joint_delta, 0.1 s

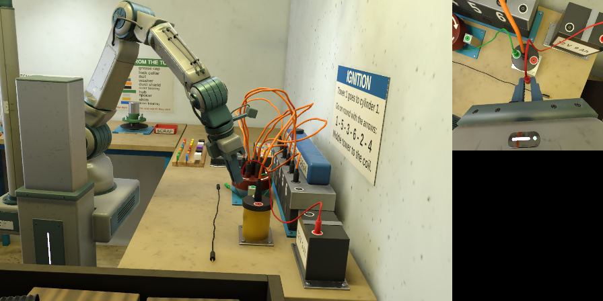R joints 98 21 -29 105 37 53 -86, -144 -471 177, 18 -32 -93, -87 -49 0, 12. Torso joints 500. Base. Camera -1145 -524 512, 96 8 -26, 9 -99 4

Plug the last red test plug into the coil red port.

R562529545473581532371488 B500500500
